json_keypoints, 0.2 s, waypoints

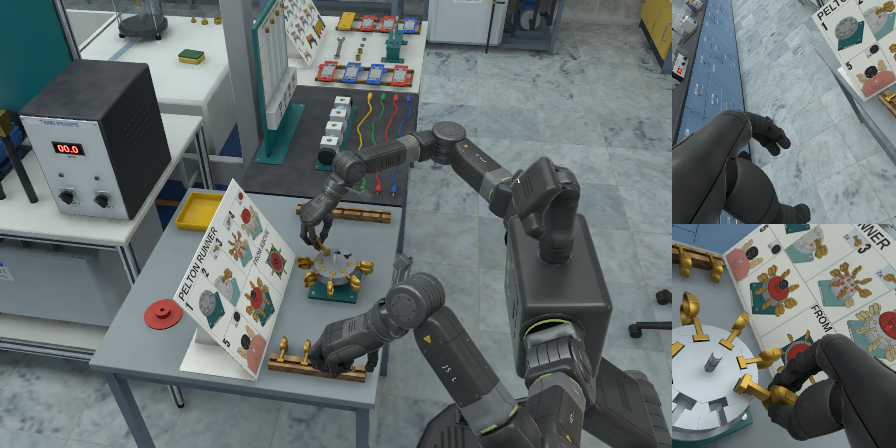R 572 -233 99, 5 10 -99, 76 64 10, 5, tips 15 35 124, 24 54 127, 6 55 125, -10 43 56, -22 42 51. L 439 323 341, 0 0 -100, -100 0 0, 62, tips 15 -8 124, 24 -85 126, 7 -85 125, -10 -40 66, -21 -39 59. Base. Camera 375 935 1210, 9 -74 -66, -99 -11 -2
{"right": {"points": [566.3, -244.5, 217.8, 563.1, -240.5, 97.3, 581.9, -224.6, 99.9], "thumb": [14.8, 34.7, 124.2], "index": [24.2, 54.0, 126.6], "middle": [6.2, 55.0, 125.0], "ring": [-10.0, 43.0, 55.8], "little": [-22.0, 42.0, 50.8]}, "left": {"points": [438.4, 322.7, 460.6, 397.8, 322.6, 340.4, 479.7, 322.5, 340.7], "thumb": [15.0, -8.1, 124.2], "index": [23.5, -84.9, 125.5], "middle": [6.6, -85.2, 125.4], "ring": [-9.9, -40.2, 65.8], "little": [-21.1, -39.2, 59.2]}, "base": [0.0, 0.0, 0.000]}

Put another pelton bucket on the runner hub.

{"right": {"points": [566.1, -244.3, 215.3, 564.9, -239.1, 95.0, 580.0, -226.1, 97.0], "thumb": [17.0, 50.2, 119.0], "index": [21.7, 44.0, 123.0], "middle": [5.4, 48.3, 121.5], "ring": [-10.3, 42.4, 56.1], "little": [-21.4, 41.5, 51.1]}, "left": {"points": [439.0, 322.8, 460.5, 397.4, 322.2, 340.5, 480.6, 322.8, 340.5], "thumb": [15.1, -7.7, 124.2], "index": [23.5, -85.1, 125.5], "middle": [6.6, -85.3, 125.4], "little": [-21.6, -39.2, 59.4]}, "base": [-0.2, 0.5, 0.000]}
